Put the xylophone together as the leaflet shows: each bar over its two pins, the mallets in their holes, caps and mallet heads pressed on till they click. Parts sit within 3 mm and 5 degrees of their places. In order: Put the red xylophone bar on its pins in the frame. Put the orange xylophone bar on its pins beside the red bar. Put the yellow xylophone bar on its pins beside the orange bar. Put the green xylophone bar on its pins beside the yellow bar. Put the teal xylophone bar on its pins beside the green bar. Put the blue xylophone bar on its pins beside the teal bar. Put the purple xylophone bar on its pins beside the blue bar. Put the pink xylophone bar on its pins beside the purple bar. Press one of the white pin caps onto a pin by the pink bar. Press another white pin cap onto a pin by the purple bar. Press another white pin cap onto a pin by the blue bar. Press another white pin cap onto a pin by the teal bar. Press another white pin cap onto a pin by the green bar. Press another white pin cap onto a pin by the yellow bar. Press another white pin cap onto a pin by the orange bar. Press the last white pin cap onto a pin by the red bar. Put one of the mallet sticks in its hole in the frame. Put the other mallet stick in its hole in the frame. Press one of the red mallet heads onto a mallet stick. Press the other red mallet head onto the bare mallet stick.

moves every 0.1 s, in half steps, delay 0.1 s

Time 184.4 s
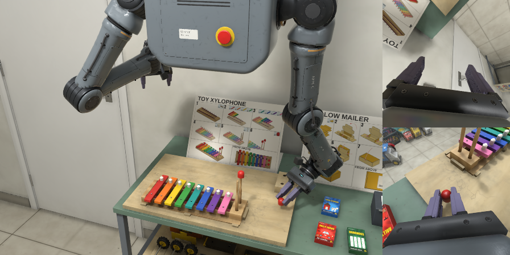C527 R575723530426557463450490586023e579626510 L459641623488588546403500477094e411612530

R486506488483516498500
R486510488490510499500
R488514489
R494510492
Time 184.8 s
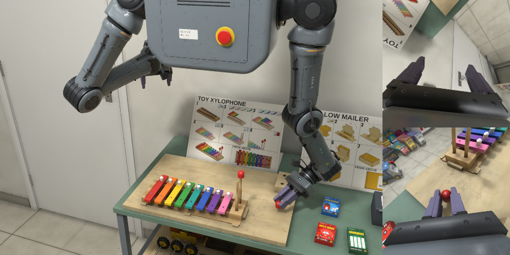C527 R572724528423554466459500591023e579626509 L459641623488588546403500477094e411612530

hold
hold
hold
R500506500
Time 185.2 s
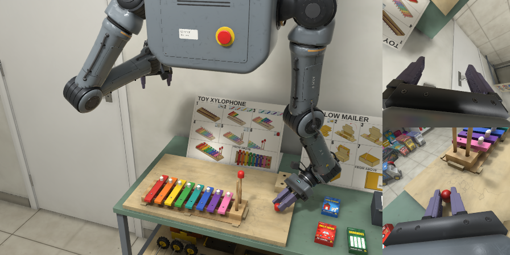C527 R571725527423554466460500591023e579626508 L459641623488588546403500477094e411612530

R500512500
R502514501
R502514501500500500513
R500508500
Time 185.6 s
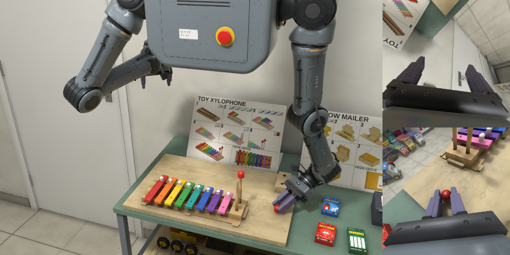C527 R571728527423554466459500591023e584626509 L459641623488588546403500477094e411612530

hold
hold
hold
hold
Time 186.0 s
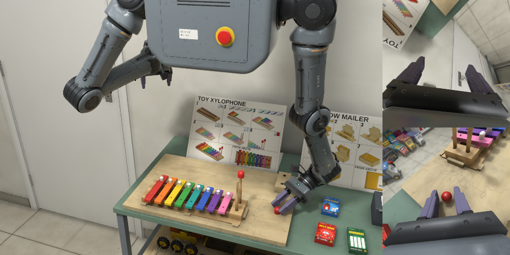C527 R571728527423554466459500591036e584626509 L459641623488588546403500477094e411612530

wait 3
R499492502
R499484502
R498482499
R498480499
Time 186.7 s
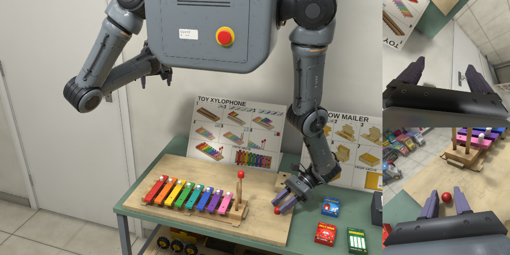C527 R571727527423554466460500591036e582626509 L459641623488588546403500477094e411612530

R500480500
R500484500
hold
R500496500
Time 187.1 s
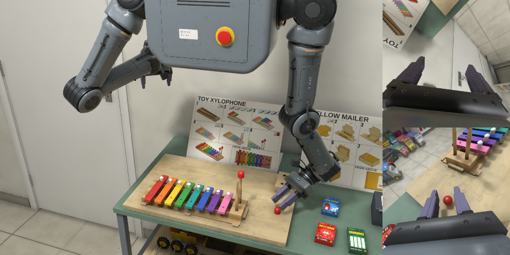C527 R571723527423554466460500591036e576627508 L459641623488588546403500477094e411612530

hold
R500500500
R500498500500500500506
R500488500
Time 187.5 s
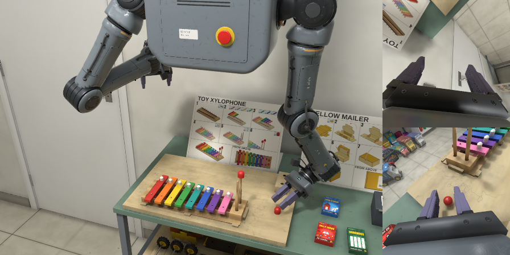C527 R571722527423554466460500591036e575627508 L459641623488588546403500477094e411612530

R496480499503498497500
R497486497509490492500
R500496497516484485500
R504500498520480480500
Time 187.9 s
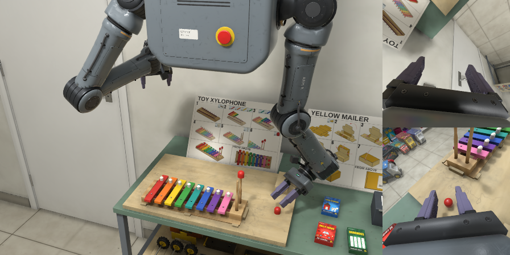C527 R571719527426557465457498590042e569626508 L459641623488588546403500477094e411612530

R503500500521478479500e470500471
R503500500521478479500
R504502498520480480500
R503502497520480480500
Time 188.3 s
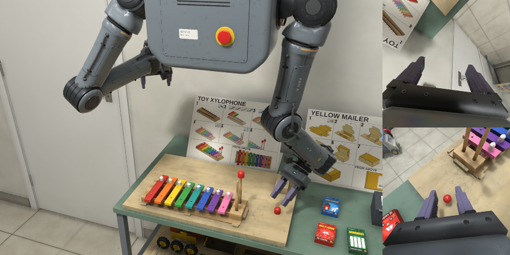C527 R572719527442574465442492581042e561626501 L459641623489588546403500477094e411612530

R506502500521480479500
R504502501523480480500
R504502501523480480500
R503500503523480480500
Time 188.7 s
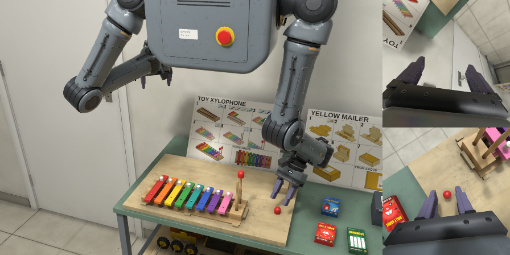C527 R573720527460587470428490569042e561626486 L459641623489588546403500477094e411612530

R503500503523478480500
R504502501521478479500
R504502501521480479500
R505502504524480479500
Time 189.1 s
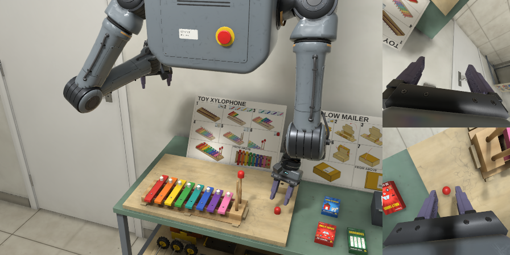C527 R573720527479596481416492554042e573623467 L459641623489588546403500477094e411612530

R506502505524480479500
R507502504521482482500
R507502504516484485500
R504508501511490491500
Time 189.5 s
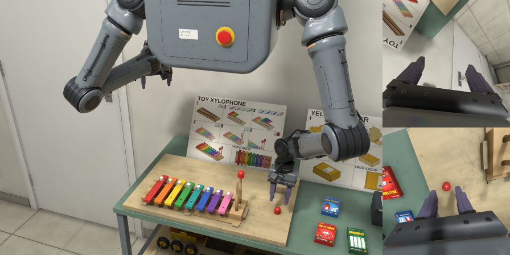C527 R573720528495600495408498540042e593617458 L459641623489588546403500477094e411612530

R501512498
R501510498501500498500
hold
hold
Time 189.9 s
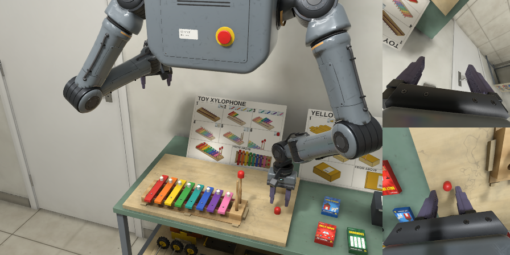C527 R573722528500600500407500536042e598615458 L459641623488588546403500477094e411612530

hold
R496510499
R491520498
R493532499
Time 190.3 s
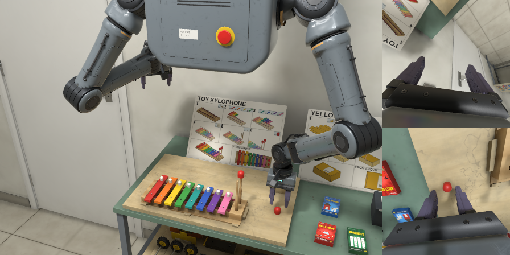C527 R573723528500600500407500536042e598616459 L459641623489588546403500477094e411612530

R497540500500500500460
R500534500500500500460
R500522500500500500460
R501510498
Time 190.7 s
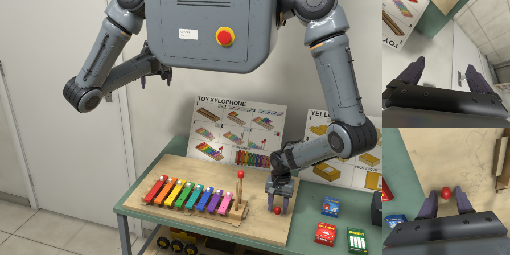C527 R572731528500600500407500536040e597618463 L459641623488588546403500477094e411612530

R500502500500500500467
hold
hold
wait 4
R500486500
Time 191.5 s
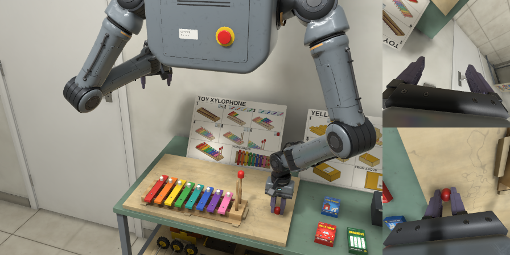C527 R572732528500600500407500536023e596618463 L459641623488588546403500477094e411612530

R500466500
R498436499
R493412499500498500500
R479406497500492500500
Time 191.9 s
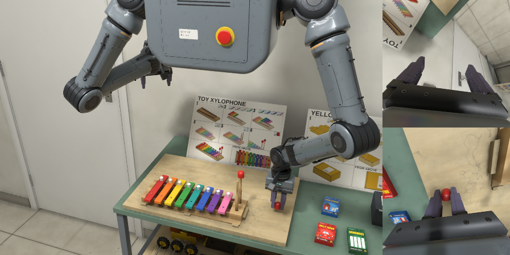C527 R572724528500600500407500536023e597616459 L459641623489588546403500477094e411612530

R460414494500482500500
R440426493500472500500
R429436493500466500500
R420442494500464500500
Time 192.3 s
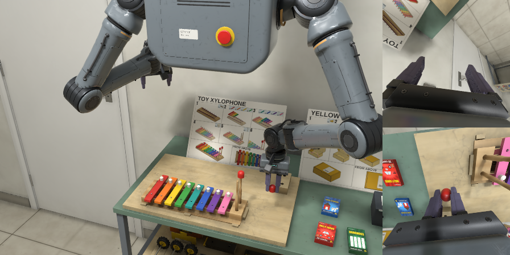C527 R564704527500600500403500523023e601612453 L459641623489588546403500477094e411612530

R417446491498462499500
R419448490497462500500
R423452491499464502500
R434466490499468502500
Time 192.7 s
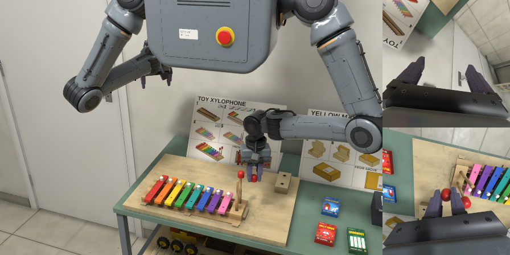C527 R546692525500600500400500495023e607614462 L459641623488588546403500477094e411612530

R451484495500476500500
R469504496500486500500
R484516497
R493512499
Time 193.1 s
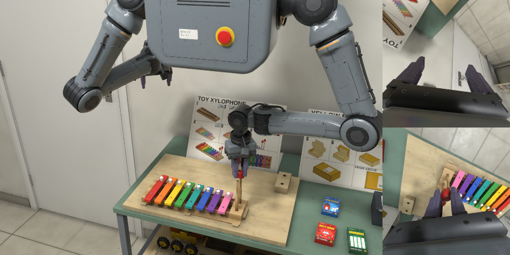C527 R535688523501600500403501477023e607617471 L459641623488588546403500477094e411612530

hold
hold
hold
R500502497
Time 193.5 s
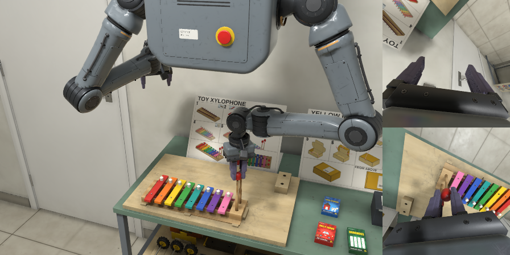C527 R534689523500600500403500477023e607618472 L459641623488588546403500477094e411612530

R500506497
R500512500
R500516500
R500518500
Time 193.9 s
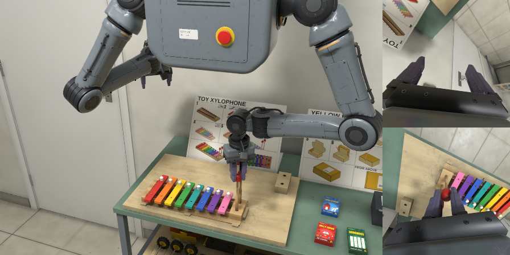C527 R534691523500600500403500477023e607618473 L459641623488588546403500477094e411612530

R500518500
R500518500
R500516500
R501516498
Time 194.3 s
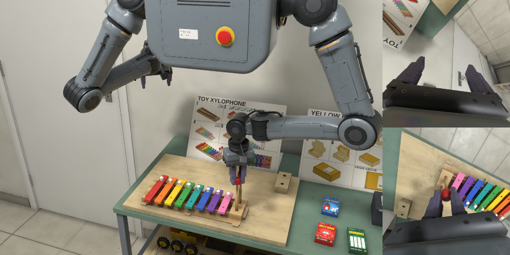C527 R534694523500600500403500477023e607618474 L459641623488588546403500477094e411612530

R503516497
R503516497
hold
R503506497
R503498497
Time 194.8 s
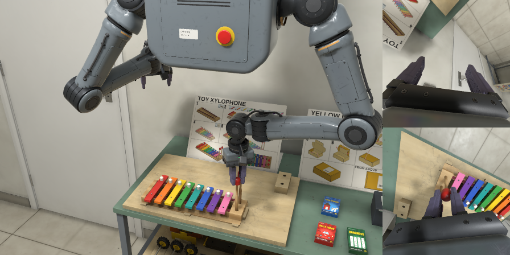C527 R534695523500600500403500477023e607618474 L459641623489588546403500477094e411612530

R501490498
R500486503
R500490500
hold
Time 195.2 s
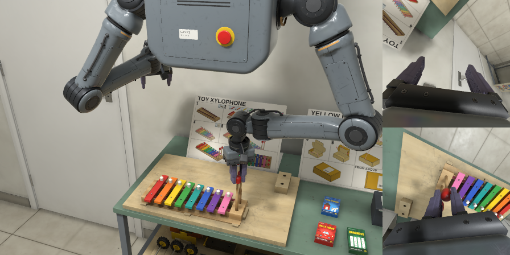C527 R534693523500600500403500477023e607618473 L459641623489588546403500477094e411612530

hold
hold
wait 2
R500508500
R500516500500500500511
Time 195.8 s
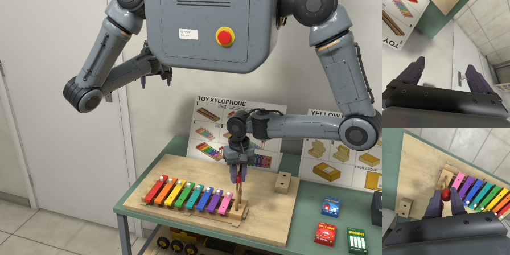C527 R534692523500600500403500477023e607618473 L459641623488588546403500477094e411612530

hold
hold
hold
R500502500
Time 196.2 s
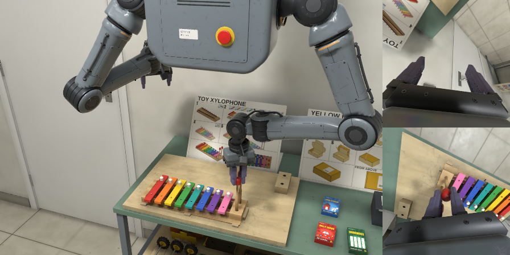C527 R534694523500600500403500477028e607618474 L459641623488588546403500477094e411612530

hold
R500498500
R499486502
R500470500
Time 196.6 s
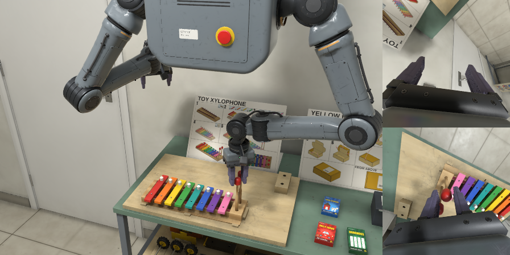C527 R534694523500600500403500477034e607618474 L459641623488588546403500477094e411612530

R500446500
R500426500500500500536
R500424500e484496467
R500432500e481498470
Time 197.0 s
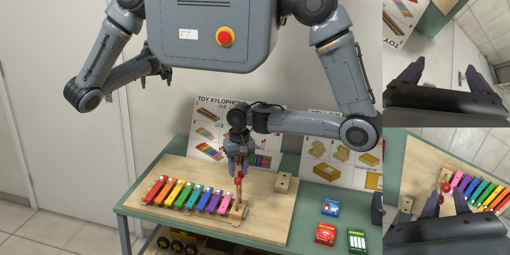C527 R534683523500600500403500477034e607617470 L459641623489588546403500477094e411612530

R500450500e488498484
R500470500e495498493
Re498500499
R500498500
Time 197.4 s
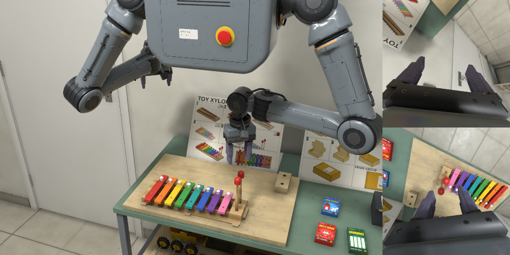C527 R534672523500600500403500477059e604616465 L459641623489588546403500477094e411612530

hold
hold
hold
hold
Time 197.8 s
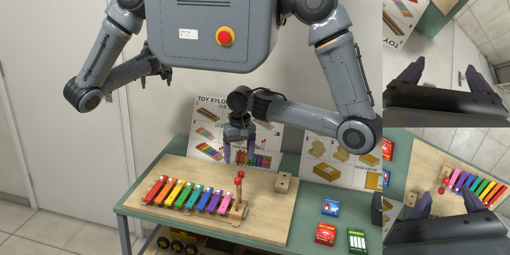C527 R534671523500600500403500477070e604617465 L459641623488588546403500477094e411612530

hold
hold
hold
hold
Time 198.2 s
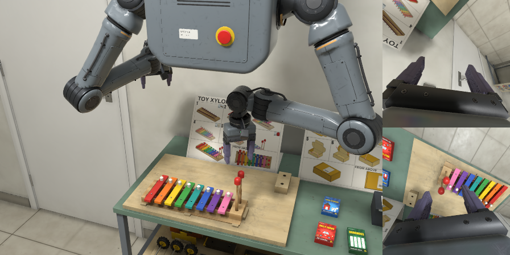C527 R534671523500600500403500477070e604617466 L459641623488588546403500477094e411612530

done
